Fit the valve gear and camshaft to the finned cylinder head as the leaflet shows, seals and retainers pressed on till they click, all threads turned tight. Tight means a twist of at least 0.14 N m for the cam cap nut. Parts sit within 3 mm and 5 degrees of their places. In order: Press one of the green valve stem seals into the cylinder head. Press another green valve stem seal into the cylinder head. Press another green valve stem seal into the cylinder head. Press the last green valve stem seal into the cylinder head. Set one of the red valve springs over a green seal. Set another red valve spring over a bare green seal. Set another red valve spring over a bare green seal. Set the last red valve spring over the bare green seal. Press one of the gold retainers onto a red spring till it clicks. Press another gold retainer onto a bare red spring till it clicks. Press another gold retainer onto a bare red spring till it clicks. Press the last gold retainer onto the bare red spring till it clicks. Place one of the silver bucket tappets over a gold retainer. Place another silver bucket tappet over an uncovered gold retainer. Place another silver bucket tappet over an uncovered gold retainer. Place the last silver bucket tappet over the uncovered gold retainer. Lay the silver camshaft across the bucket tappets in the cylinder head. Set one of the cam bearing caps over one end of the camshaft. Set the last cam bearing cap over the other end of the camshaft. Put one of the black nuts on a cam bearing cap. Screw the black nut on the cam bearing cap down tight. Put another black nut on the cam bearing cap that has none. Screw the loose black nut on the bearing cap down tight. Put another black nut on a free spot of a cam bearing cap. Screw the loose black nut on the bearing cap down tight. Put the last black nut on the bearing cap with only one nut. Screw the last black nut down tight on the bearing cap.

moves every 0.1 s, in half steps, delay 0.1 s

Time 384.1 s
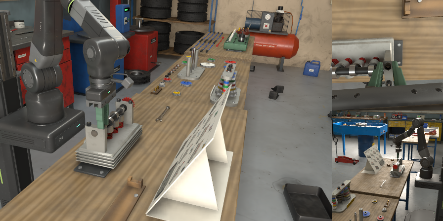C523 R458607461501600500479500402019e411491517

R500500502500404500500
R500500502500386500500
R498498502500382500500
R498498502500382500500
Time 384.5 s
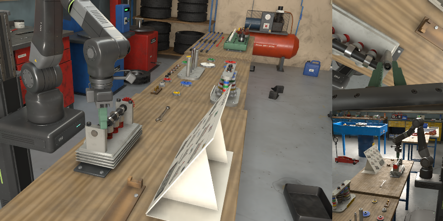C523 R458607461500600501543500410019e412491517

R498500502500380500500
R500500502500380500500
R500498502500382500500
R500498502500382500500
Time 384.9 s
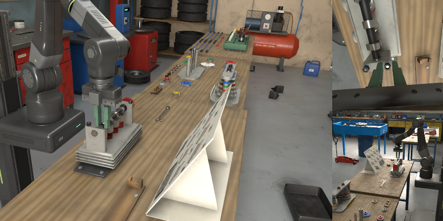C523 R458607461500600501597500475019e412491516

R498500502500380500500
R498500500500380500500
R498498500500382500500
R498498502500382500500
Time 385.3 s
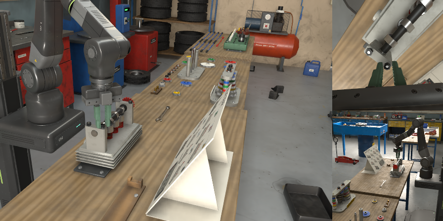C523 R458607461499600500581500558019e412491517

R498498502500382500500
R500500502500380500500
R500500502500380500500
R498500502500382500500
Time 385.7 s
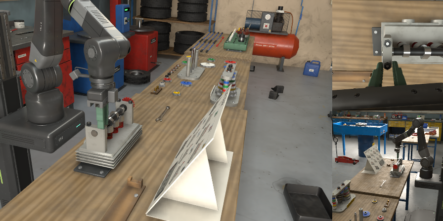C523 R458607461499600500508500600019e412491517

R498498500500382500500
R498498500500380500500
R500498502500380500500
R500498502500382500500
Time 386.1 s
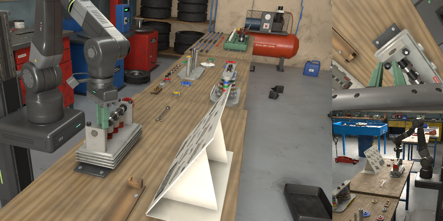C523 R458607461499600500428500570019e412491517

R498500502500382500500
R498500500500380500500
R498498500500392498481
R500498502500434498500
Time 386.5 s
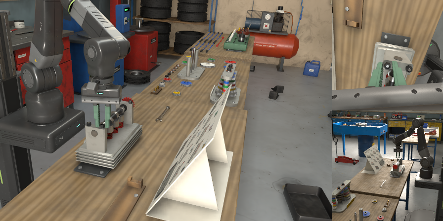C523 R458607461500600500400500491019e412491517

hold
hold
hold
hold
R500498500500510500500
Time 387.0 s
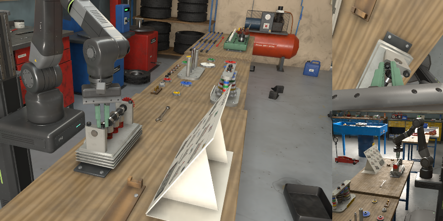C523 R458607461500600500404500472012e411491517

R500500502500552500500
R500500502500596500500
R500500502500616500500
R500500502500618500500
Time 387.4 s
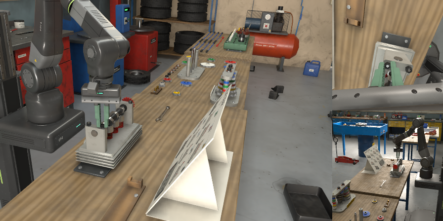C523 R458607461500600500402500519012e411491517

R500500502500618500500
R500500502500618500500
R498500502500618500500
R498500502500620500500
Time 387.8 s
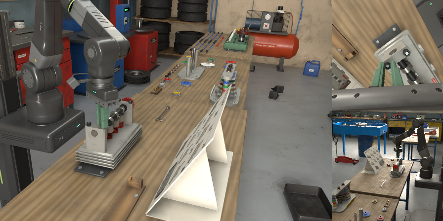C523 R458607461500600500442500581012e412491517

R498500502500620500500
R498500502500618500500
R498500502500618500500
R498500502500620500500
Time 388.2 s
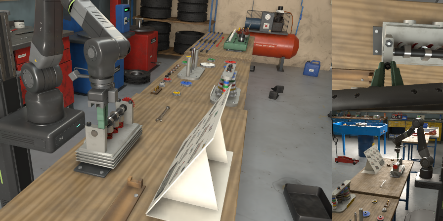C523 R458607461500600500525500597012e412491517

R500500502500620500500
R500500504500618500500
R500500504500618500500
R500500504500618500500
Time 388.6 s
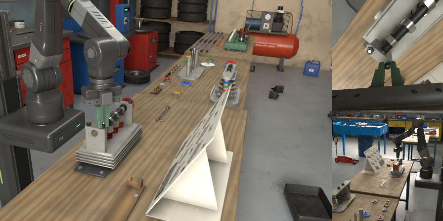C523 R458607461500600500594500534012e412491516

R500500504500618500500
R500500504500620500500
R500500504500620498500
R500500502500618498500
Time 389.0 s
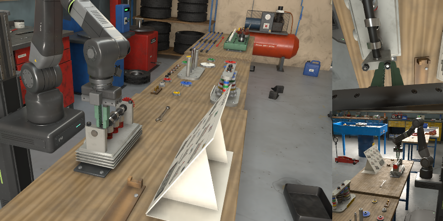C523 R458607461500600500591500459012e412491516

R500500502500618500500
R500500502500618500500
R500500502500620500500
R500500502500608498500
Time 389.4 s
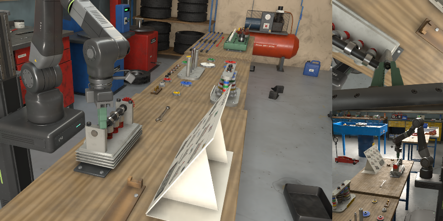C523 R458608461500600500528500404012e412491517

R502500502500566498500
hold
R500500502500504500500
hold
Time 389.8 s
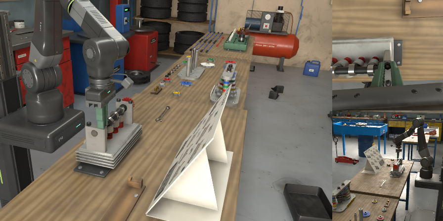C523 R458608461500600500477500403012e411491517

hold
R500500502500498500510
R500500502500498500507
hold
hold
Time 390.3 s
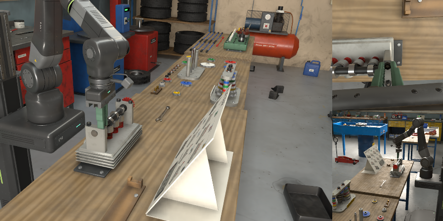C523 R458608461500600500477500403022e411491517

R500498502500490500500
R500498500500448500500
R500498500500404500500
R498500502500384500500
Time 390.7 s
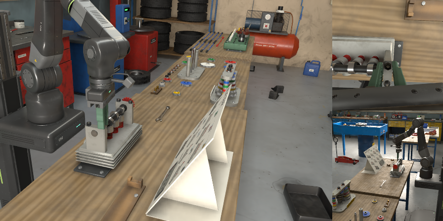C523 R458608461500600500493500400019e412491517

R498500502500382500500
R498498502500382500500
R500498502500380500500
R500498502500380500500
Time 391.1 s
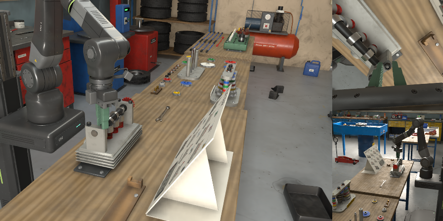C523 R458608461500600500578500437019e412491517

R498500502500382500500
R498500500500382500500
R498500500500382500500
R500498502500380500500
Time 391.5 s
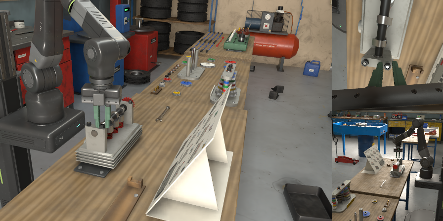C523 R458608461500600500598500519019e412491516

R500498502500380500500
R498498502500382500500
R498500502500382500500
R498500502500380500500
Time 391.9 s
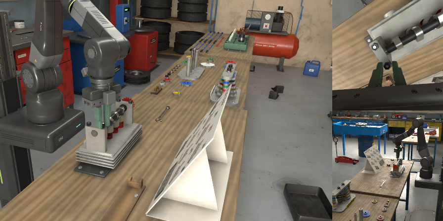C523 R458608461500600500549500587019e412491517

R500500502500380500500
R500498502500382500500
R498498500500382500500
R498498500500380500500
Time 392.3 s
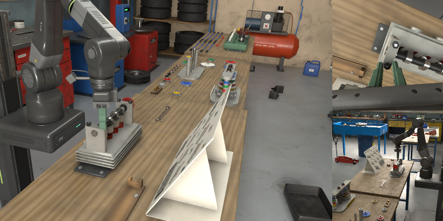C523 R458608461500600500464500593019e412491517

R498500502500380500500
R500500502498382500500
R500498502498382500500
R498498500500382500500
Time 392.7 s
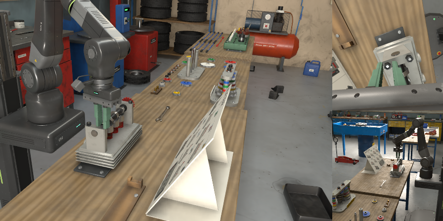C523 R458608461500600500409500542019e412491517

R498498500500392500481
R500500500500434498500
R500498502500476500500
hold
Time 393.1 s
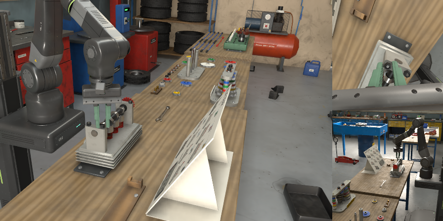C523 R458608461500600499404500473018e411491517

R500498502500500500500
hold
R500498502500512500500
R500498502500554500500
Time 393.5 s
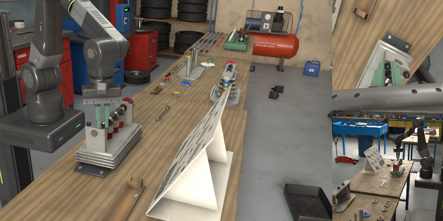C523 R458608461500600499403500474012e412491517

R500498502500596500500
R500498502500614500500
R500498502500618500500
R500498502500618500500
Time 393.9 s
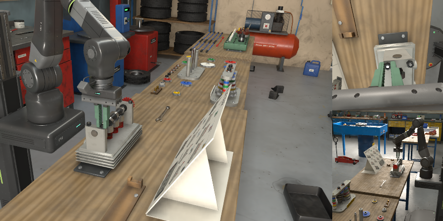C523 R458608461500600500408500538012e412491517

R500498502500618500500
R500498502500620500500
R500498502500620500500
R500498502500618500500
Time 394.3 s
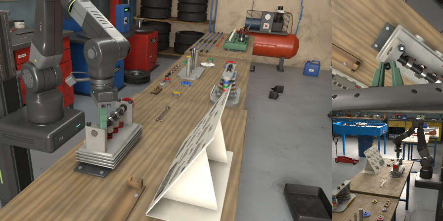C523 R458608461499600500470500596012e412491516

R500498502500618500500
R500498502500620500500
R500498502500620500500
R500498502500618500500
